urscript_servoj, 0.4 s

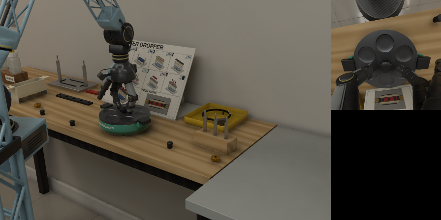R joints 48 22 21 125 -13 35 -71, 502 -258 89, 0 0 -100, 61 79 0, 45, tips 0 -35 176, 30 125 157, 0 34 178, -30 125 157. Torso joints 489. Camera -886 -757 636, 91 22 -36, 22 -97 -3
servoj([0.8452, 0.3799, 0.3652, 2.1812, -0.2288, 0.6154, -1.2326])
rq_move(179)
set_thumb([0.000, -0.035, 0.176])
set_index([0.030, 0.125, 0.157])
set_middle([0.000, 0.034, 0.178])
set_ring([-0.030, 0.125, 0.157])
set_torso([0.489])

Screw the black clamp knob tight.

servoj([1.0073, 0.4115, 0.5571, 2.1807, -0.3614, 0.6380, -1.8765])
set_thumb([0.000, -0.036, 0.176])
